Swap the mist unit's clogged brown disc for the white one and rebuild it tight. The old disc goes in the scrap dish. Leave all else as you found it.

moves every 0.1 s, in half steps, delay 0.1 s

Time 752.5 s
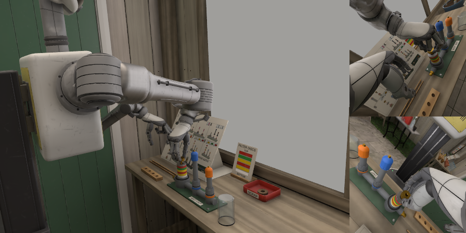C512 R501608550500600500432500427022t516532634i526570635m507570635r489547560e518532490 L476597579505600500400505496059t512487634i526412635m507412636r489456571e372589572

R499510497t500514496
Rt500514496
R500500496t500514496
Rt500514496i499492498
R499498497t500514496
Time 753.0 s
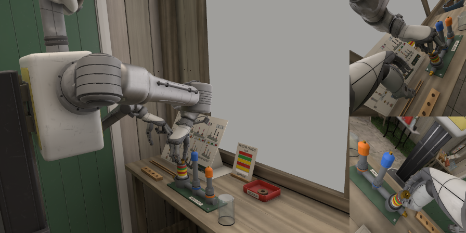C512 R501610550500600500432500426022t516532634i526570635m507570635r489547560e517534490 L476597579505600500400505496059t512487634i526412635m507412636r489456571e372589572

R499498497501518498500t500514496
R499498497501562498500t500514496e538504464
R500498496502600501500t500514497
R500498496504616502500t500514496e580514407
R500498496504618502500t500514496i498493498
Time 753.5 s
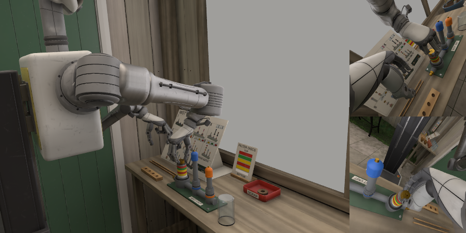C512 R501610550501600500405501469021t516532634i526570635m507570634r489547560e525535482 L476597579505600500400505496059t512487634i526412635m507412636r489456571e372589572

R497498496502620501500t500514496e569504394
R499500497502614501500t500514496
R499500497504604502500t500514496
R497500496504594502500t500514496e527514428
R497500496504592500500t500514496e507560431
